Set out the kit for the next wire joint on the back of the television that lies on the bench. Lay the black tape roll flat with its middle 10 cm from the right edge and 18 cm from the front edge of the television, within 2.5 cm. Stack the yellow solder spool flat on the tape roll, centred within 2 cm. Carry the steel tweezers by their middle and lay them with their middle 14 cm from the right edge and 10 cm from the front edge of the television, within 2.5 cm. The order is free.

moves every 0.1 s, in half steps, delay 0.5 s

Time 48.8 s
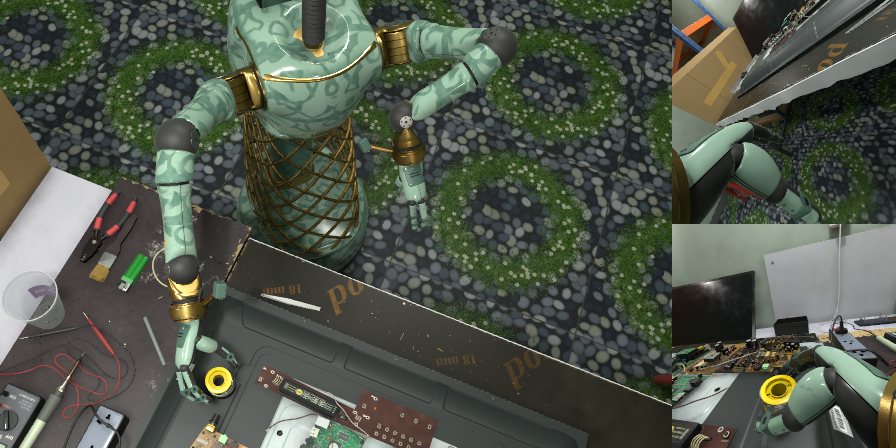C565 R464791314565558451442497419060t513503605i518575605m503576605e446742404 L551806407500600500461500592080t513510603i518411604m503411605e586742458

R502460503e502466496 L501462502e499462496
R502460503e502466496 L501462502e499462496
R501460504e502466496 L500462503e499464496
R501462504e501466494 L500462503e499464496
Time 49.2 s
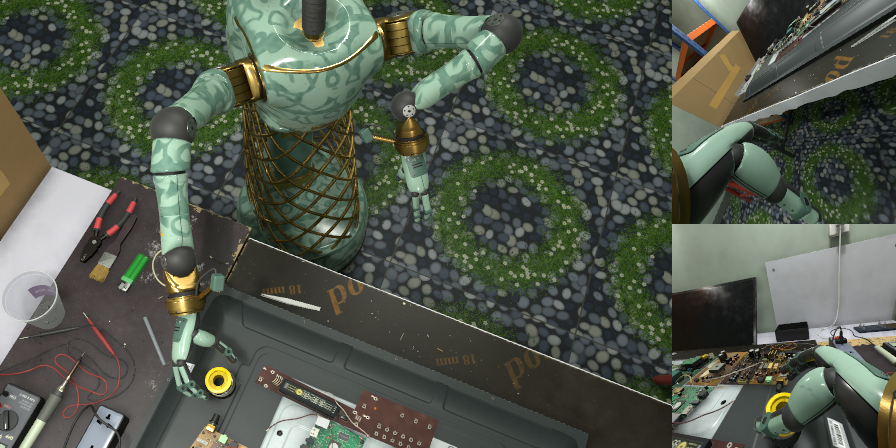C565 R464782314565558451442497419060t513503605i518575605m503576605e445734404 L551797407500600500461500592080t513510603i518411604m503411605e586733459

R501460504e501466494 L500462503e499462496
R501468504e505468493 L501468504e499466493
R501480504e507478492 L502482503e501478492
Re505494493
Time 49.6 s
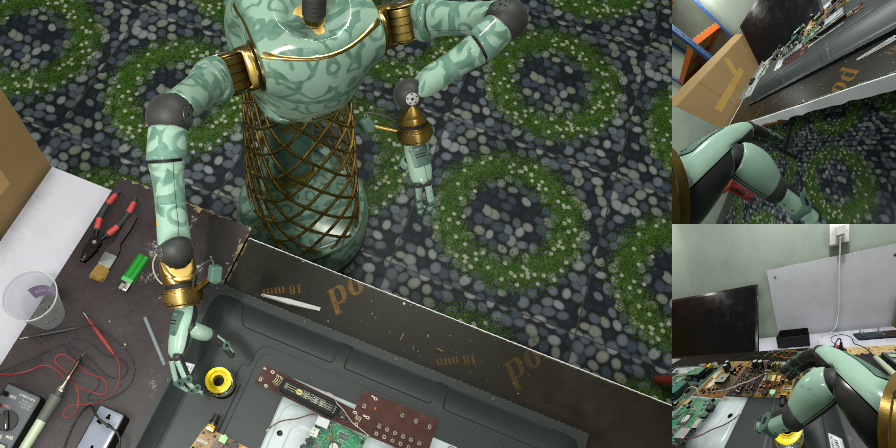C565 R464773314565558451442497419060t513503605i518575605m503576605e445725404 L551788407500600500461500592080t513510603i518411604m503411605e585724459

hold
hold
R502498506 L500498503
hold
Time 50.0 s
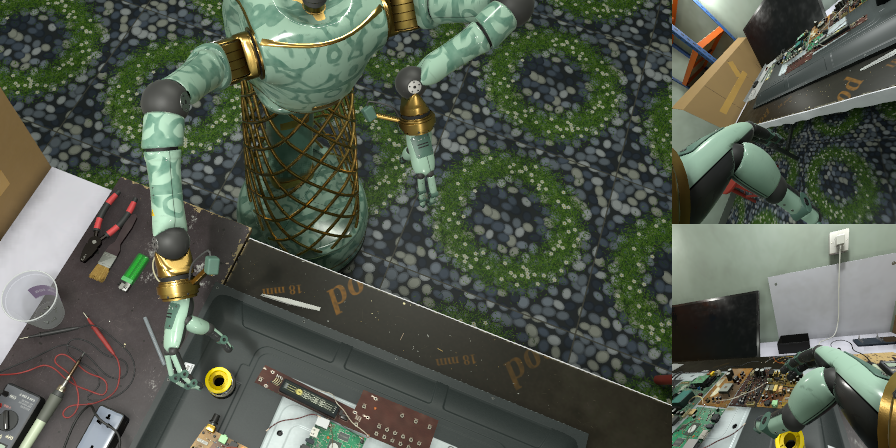C565 R464765314565558451442497419060t513503605i518575605m503576605e445716404 L550780407500600500461500592080t513510603i518411604m503411605e585716458

Re492510496
Re483512498
Re480514498
hold
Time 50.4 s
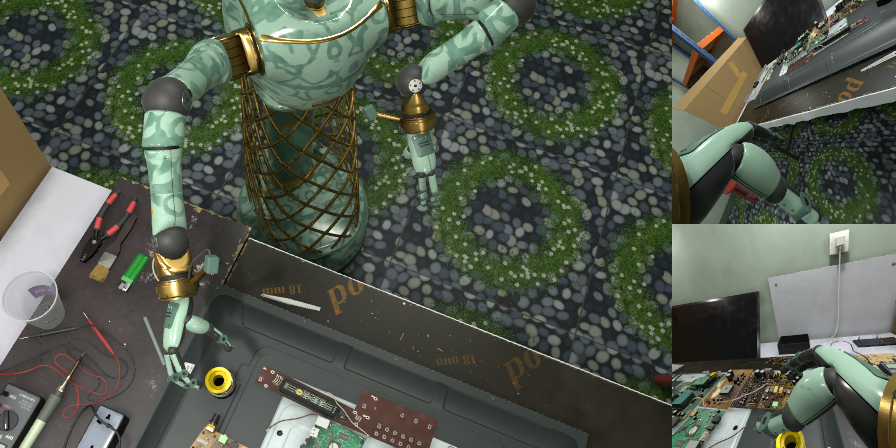C565 R464764314565558451442497419060t513503605i518575605m503576605e446715404 L551779407500600500461500592080t513510603i518411604m503411605e586715458

Re488512497
R502498503
Re489512496
hold
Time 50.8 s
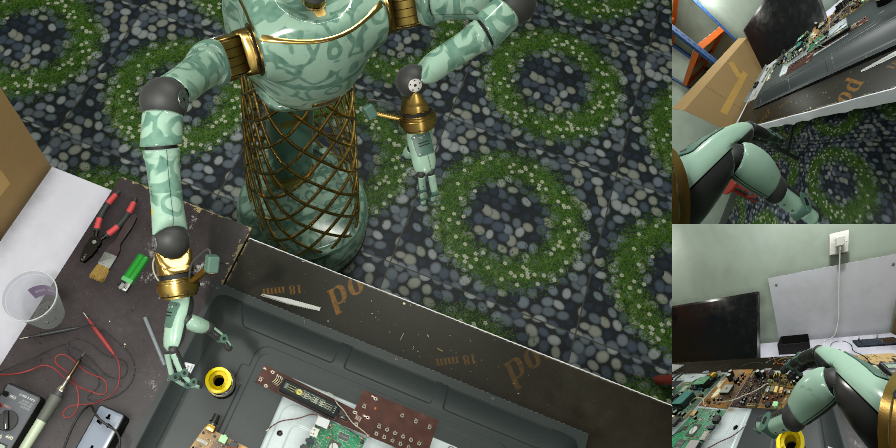C565 R464764314565558451442497419060t513503605i518575605m503576605e443716404 L551779407500600500461500592080t513510603i518411604m503411605e586715458

Re493510498
Re492512496
Re492512496
Re493512498
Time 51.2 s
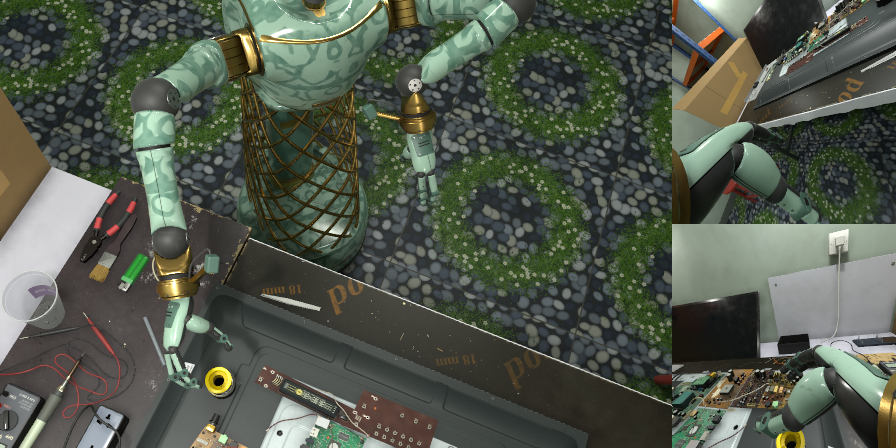C565 R464764314565558451442497419060t513503605i518575605m503576605e441717404 L551779407500600500461500592080t513510603i518411604m503411605e586715458

Re493512498
Re492512496
Re489516496
R503502510501500502500e486516498
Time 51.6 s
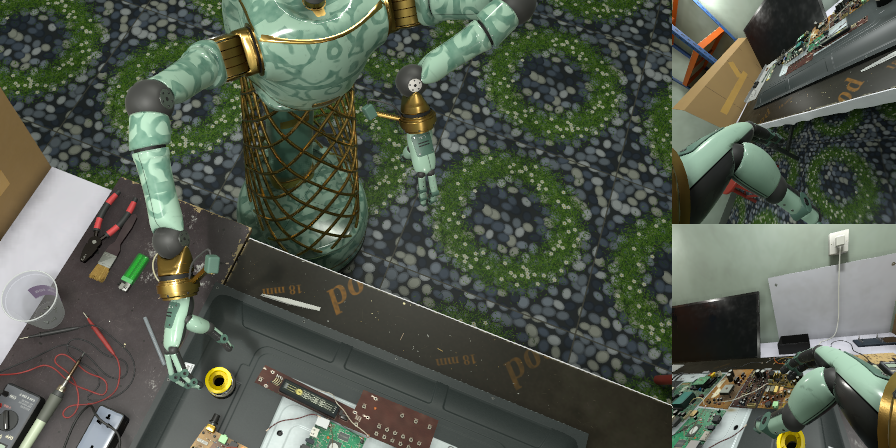C565 R464764314565558451442497419060t513503605i518575605m503576605e438718405 L551779407500600500461500592080t513510603i518411604m503411605e586715458

R517510527505498506500e485510504
R531516545506496513500e491496507
R538518554510492522500e512476506
R542520556514488527500e535460505
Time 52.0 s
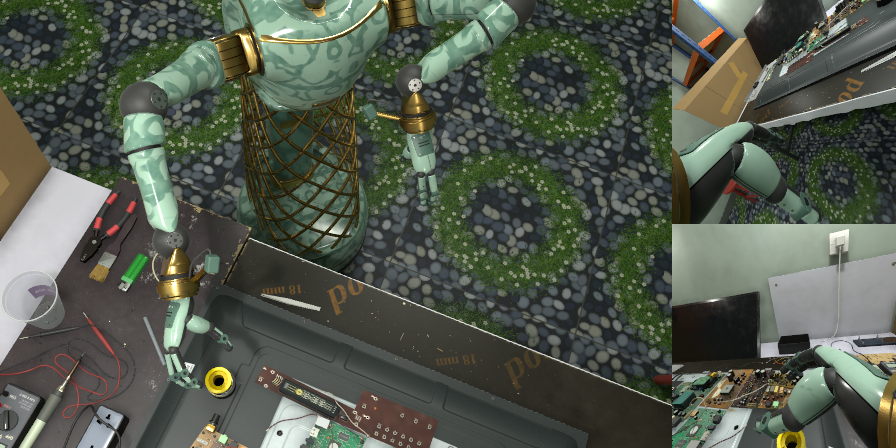C565 R464764314565558451442497419060t513503605i518575605m503576605e436720405 L551779407500600500461500592080t513510603i518411604m503411605e586715458

R541522554517486530500e549456504
R541522554515486532500e557456503
R541520554515486532500e565458504
R539522556517488530500e571462505
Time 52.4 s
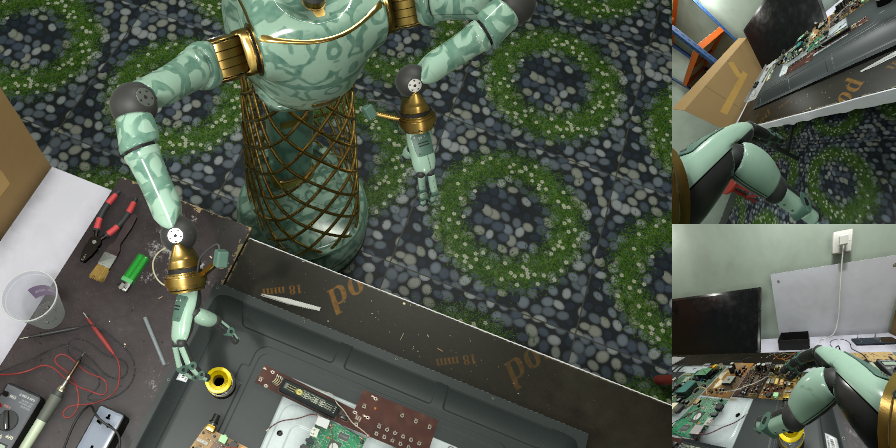C565 R468767320562564455443496418060t513503605i518575605m503576605e433719407 L551779407500600500461500592080t513510603i518411604m503411605e586715458

R539522556518488532500e575468507
R539522556518488532500e575474507
R542524556517486530500e570484508
R542524556517486530500
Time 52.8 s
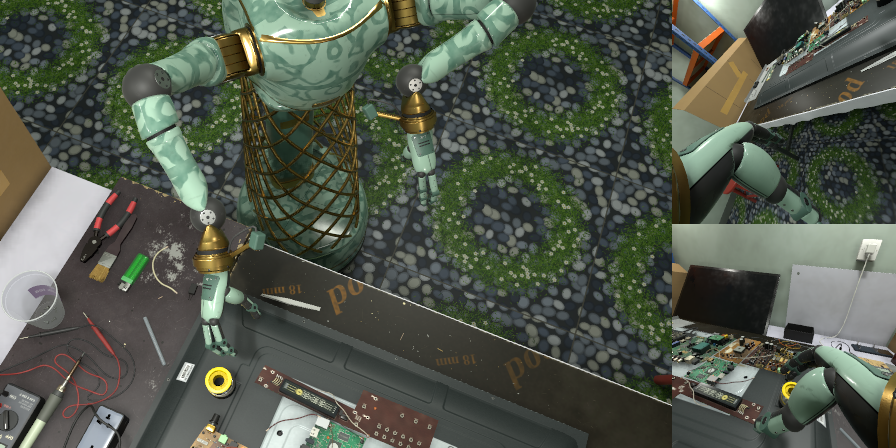C565 R477772332548582468453493412060t513503605i518575605m503576605e443710409 L551779407500600500461500592080t513510603i518411604m503411605e586715458

R541524554517486530500
R540530553517488530500
R538544551514490527500
R535556547512490521500
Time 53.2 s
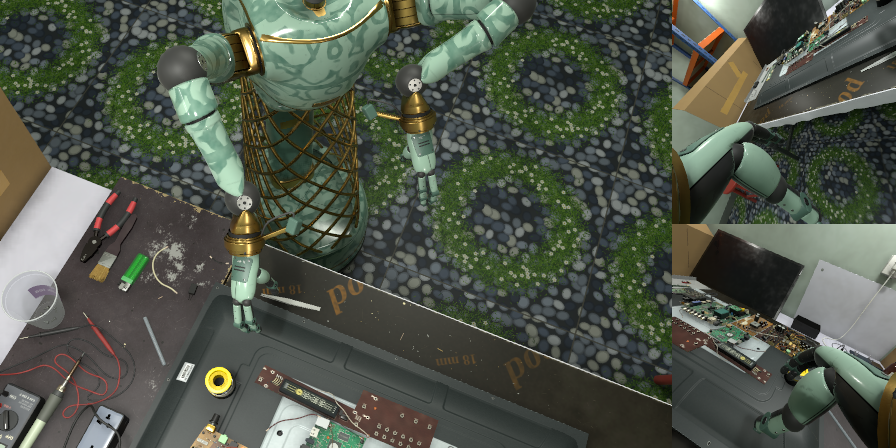C565 R484776342532593481461494408060t513503605i518575605m503576605e455704411 L551779407500600500461500592080t513510603i518411604m503411605e585715458

R522562534507494512500
R509562518
R502552509
R498538504
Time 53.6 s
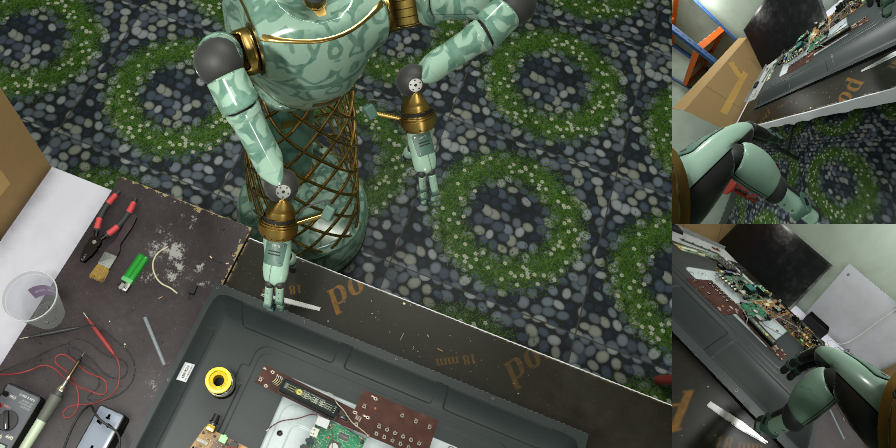C565 R492782354510599495472498404060t513503605i518575605m503576605e467703413 L551779407500600500461500592080t513510603i518411604m503411605e585715458

R498520501
hold
hold
hold
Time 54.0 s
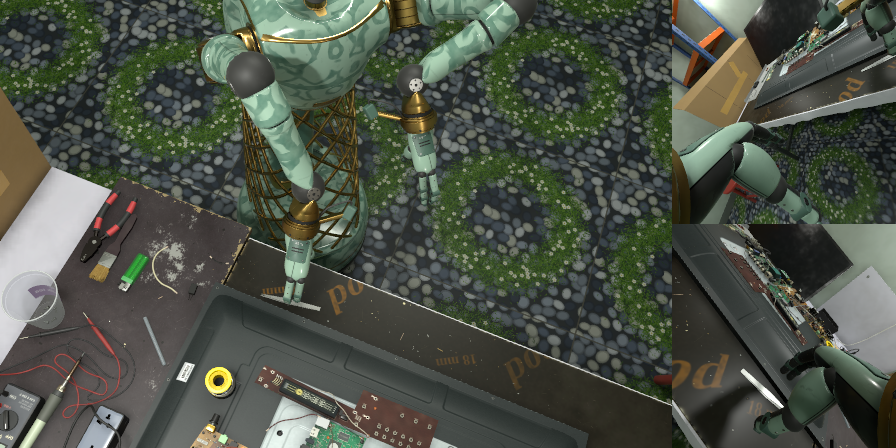C565 R497795361499600500476500403060t513503605i518575605m503576605e478708410 L551779407500600500461500592080t513510603i518411604m503411605e585715458

hold
R497500502
R496500501
R496500501
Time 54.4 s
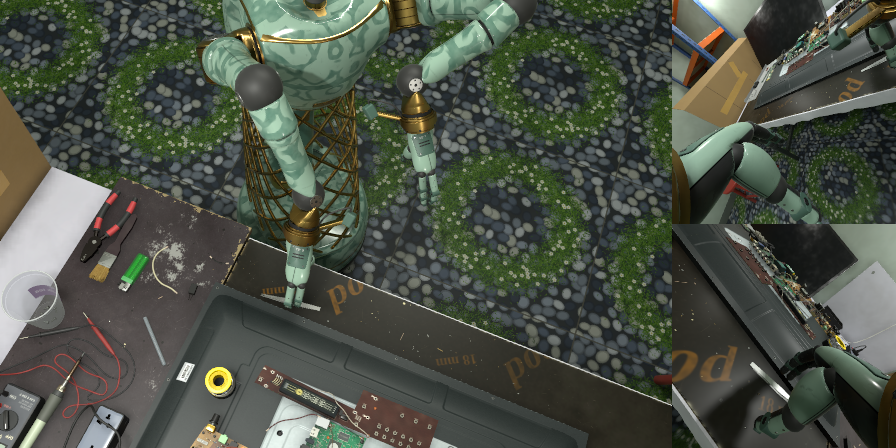C565 R497800362500600500476500403060t513503605i518575605m503576605e480712408 L551779407500600500461500592080t513510603i518411604m503411605e585715458

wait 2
R497502502
R498514501
R497524500
R497526500
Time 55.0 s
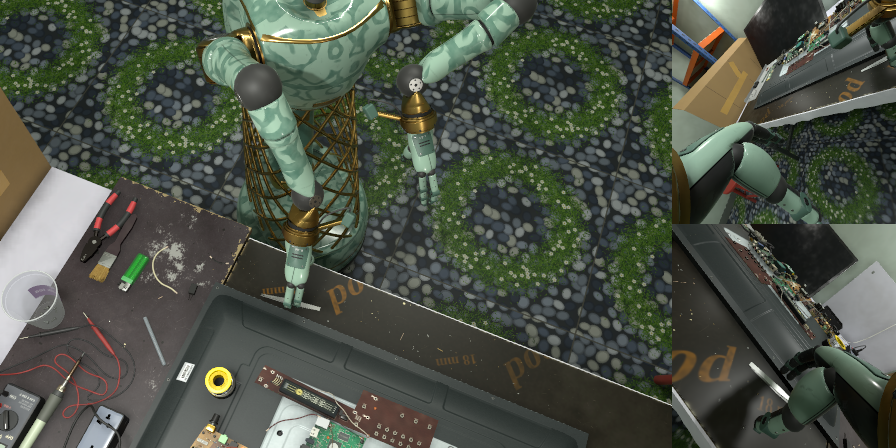C565 R497800361500600500476500403060t513503605i518575605m503576605e480712408 L551779407500600500461500592080t513510603i518411604m503411605e585715458

R498522501
R498514504
R498508504
R499504508
R502502512
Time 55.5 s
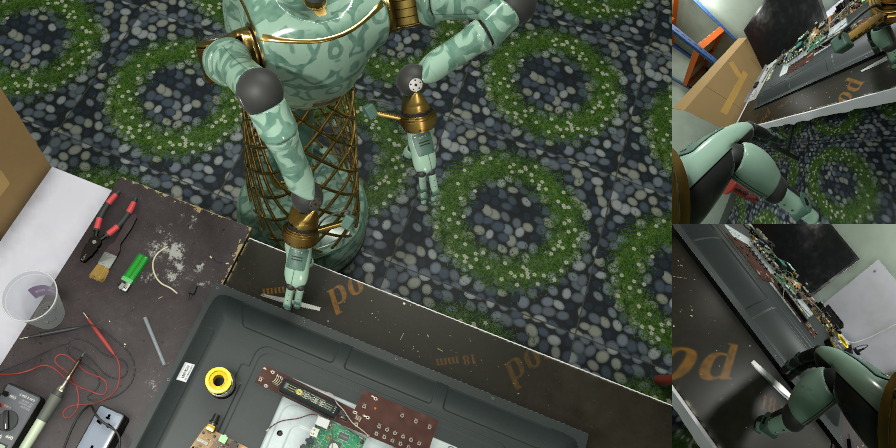C565 R497803361500600500476500403060t513503605i518575605m503576605e481714407 L551779407500600500461500592080t513510603i518411604m503411605e585715458

R503502516
R502500522
R503500523
R502500522
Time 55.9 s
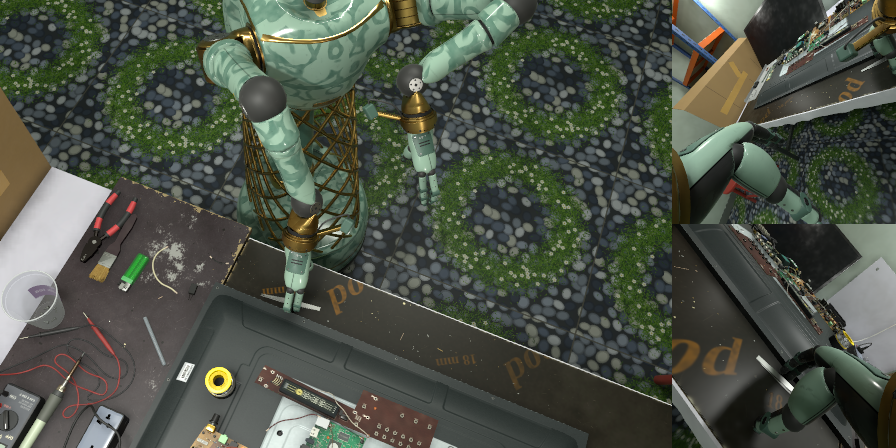C565 R497806361500600500476500403060t513503605i518575605m503575605e482716406 L551779407500600500461500592080t513510603i518411604m503411605e585715458

R501500514
R500498510
R499492506
R497486500
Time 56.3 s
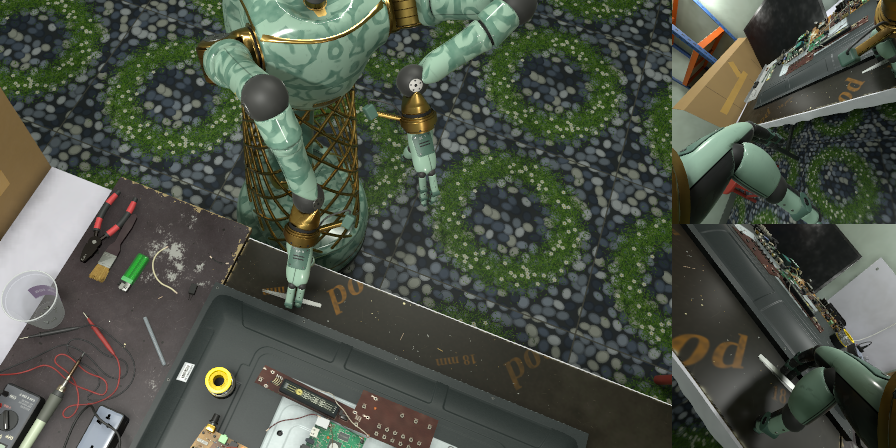C565 R498807364500600500476500403060t513503605i518575605m503576605e483715407 L551779407500600500461500592080t513510603i518411604m503411605e585715458

R493478491
R488472482
R486476476
R486484476
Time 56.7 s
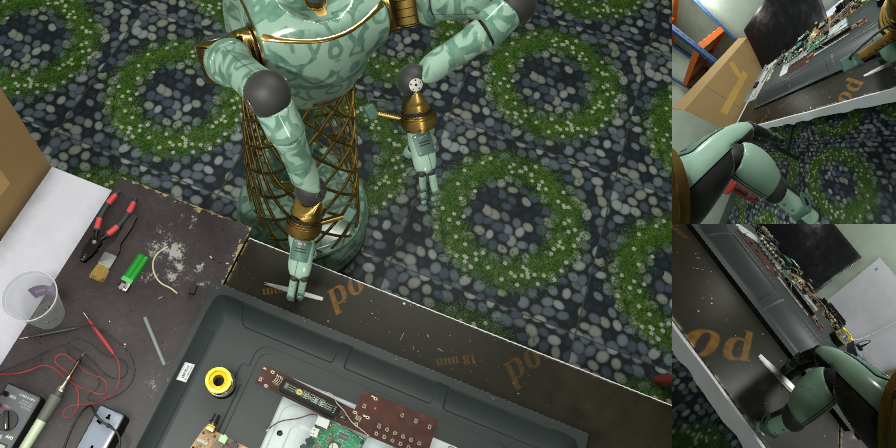C565 R498806367500600500476500403060t513503605i518575605m503576605e483714408 L551779407500600500461500592080t513510603i518411604m503411605e585715458

R492492486
hold
R498500501
hold
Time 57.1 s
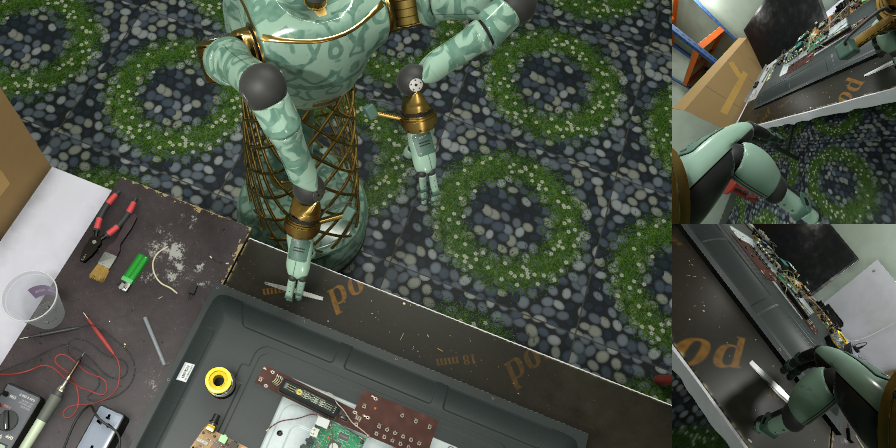C565 R497802365500600500476500403060t513503605i518575605m503576605e481711409 L551779407500600500461500592080t513510603i518411604m503411605e585715458

hold
Rt500499500i500502500m500495499
Rt500494500i498507500m500481492
Rt500490499i496511499m501464474
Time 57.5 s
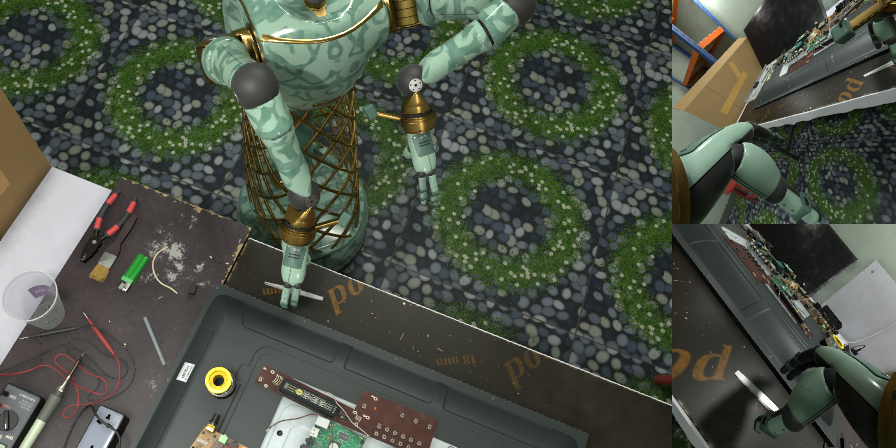C565 R496800361500600500476500403060t513503605i518575605m503576605e479711408 L551779407500600500461500592080t513510603i518411604m503411605e585715458

Rt500488499i496511499m502467462
hold
hold
Ri499501500m500498494
Rm500499496
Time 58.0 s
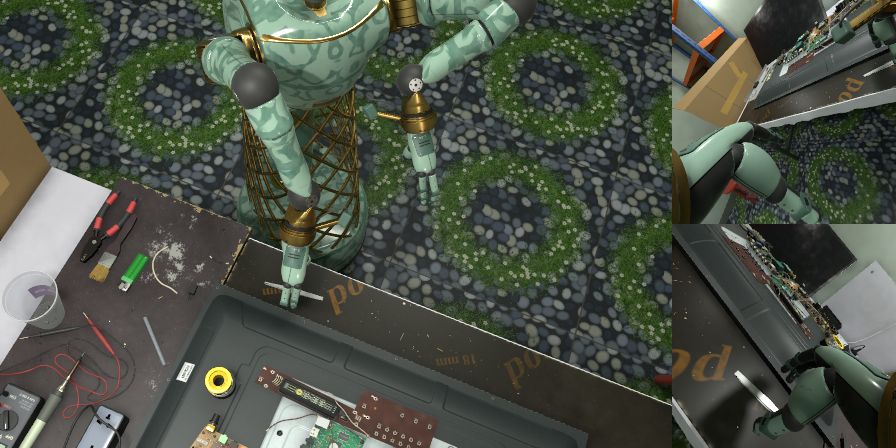C565 R496800361500600500476500403059t513500605i517580606m503564601e479711408 L551779407500600500461500592080t513510603i518411604m503411605e585715458

hold
Rt500505501i500498500
Rt500510499i500491500m500500499
Rt500514494i500484491
